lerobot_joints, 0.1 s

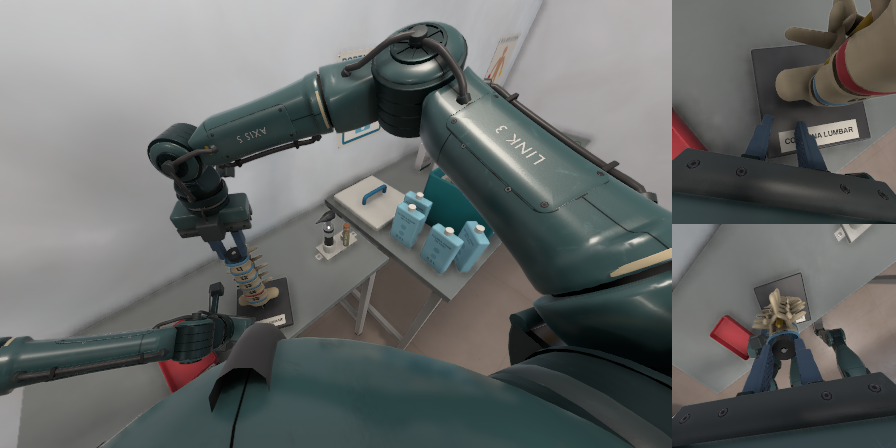R joints 107 -5 -111 78 -66 72 80, 426 96 283, -3 2 -100, -7 -100 -1, 29. L joints 66 43 -119 112 18 -50 -96, 395 145 33, 45 -17 -88, -36 -93 0, 30. Torso joints 472. Base. Camera 105 -24 641, 67 -20 -72, -29 -96 0
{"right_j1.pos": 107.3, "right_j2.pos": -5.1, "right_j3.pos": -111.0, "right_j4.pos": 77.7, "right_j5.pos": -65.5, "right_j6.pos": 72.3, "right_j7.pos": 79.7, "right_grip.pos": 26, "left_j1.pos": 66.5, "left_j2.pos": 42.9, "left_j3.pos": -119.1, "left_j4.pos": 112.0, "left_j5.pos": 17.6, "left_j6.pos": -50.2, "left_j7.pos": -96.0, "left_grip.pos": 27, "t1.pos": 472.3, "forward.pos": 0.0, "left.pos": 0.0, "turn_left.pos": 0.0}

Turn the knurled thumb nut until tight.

{"right_j1.pos": 108.7, "right_j2.pos": -6.6, "right_j3.pos": -113.4, "right_j4.pos": 76.3, "right_j5.pos": -62.7, "right_j6.pos": 71.7, "right_j7.pos": 90.8, "right_grip.pos": 20, "left_j1.pos": 65.9, "left_j2.pos": 42.2, "left_j3.pos": -119.1, "left_j4.pos": 110.6, "left_j5.pos": 17.3, "left_j6.pos": -50.0, "left_j7.pos": -95.8, "left_grip.pos": 27, "t1.pos": 472.4, "forward.pos": -0.2, "left.pos": 0.0, "turn_left.pos": 0.0}
